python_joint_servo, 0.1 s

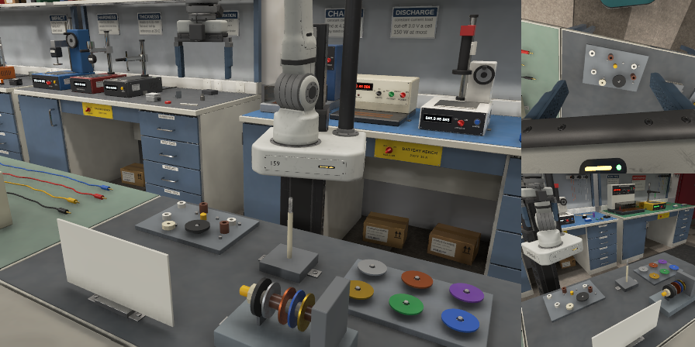R joints 27 -3 114 0 69 -27, 391 -172 357, 0 0 -100, 0 100 0, 110. Torso joints 504. Base. Camera 1400 225 466, -92 -23 -32, -25 97 0
arm.servo_j([0.479, -0.061, 1.993, -0.002, 1.209, -0.477])
arm.gripper.move(0.110)
torso.move(0.504)
base.move(0.000, 0.000, 0.000)

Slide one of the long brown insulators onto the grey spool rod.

arm.servo_j([0.480, -0.061, 1.995, -0.001, 1.206, -0.470])
arm.gripper.move(0.070)
base.move(-0.001, 0.000, 0.000)
